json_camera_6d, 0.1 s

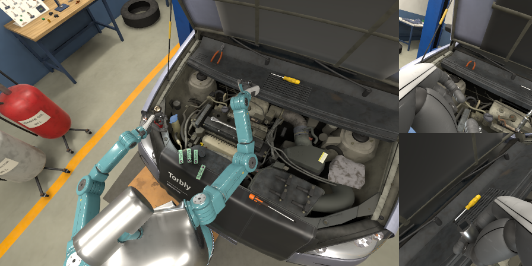R 261 -272 1028, -15 -61 78, 99 -3 16, 0, tips 8 52 119, 19 41 120, 6 45 62. L -165 -53 997, 91 7 42, 12 90 -42, 18, tips 18 -24 107, 17 -70 108, 7 -43 74. Base. Camera 2006, -7 -48 -88
{"right": {"position": [0.261, -0.272, 1.028], "rotation": [0.078, -0.792, -0.606, 0.986, -0.028, 0.163], "gripper": 0.000, "thumb": [0.008, 0.052, 0.119], "index": [0.019, 0.041, 0.120], "middle": [0.006, 0.045, 0.062]}, "left": {"position": [-0.165, -0.053, 0.997], "rotation": [0.404, -0.434, -0.806, 0.124, 0.898, -0.422], "gripper": 0.018, "thumb": [0.018, -0.024, 0.107], "index": [0.017, -0.070, 0.108], "middle": [0.007, -0.043, 0.074]}, "base": [0.000, 0.000, 0.000]}

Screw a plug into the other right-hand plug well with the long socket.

{"right": {"position": [0.262, -0.270, 1.030], "rotation": [0.077, -0.793, -0.605, 0.986, -0.028, 0.162], "gripper": 0.000, "thumb": [0.014, 0.052, 0.119], "index": [0.018, 0.045, 0.122], "middle": [0.006, 0.045, 0.063]}, "left": {"position": [-0.165, -0.053, 0.997], "rotation": [0.403, -0.434, -0.806, 0.124, 0.898, -0.421], "gripper": 0.018, "thumb": [0.017, -0.024, 0.107], "index": [0.017, -0.069, 0.108], "middle": [0.007, -0.044, 0.073]}, "base": [0.000, 0.000, 0.000]}
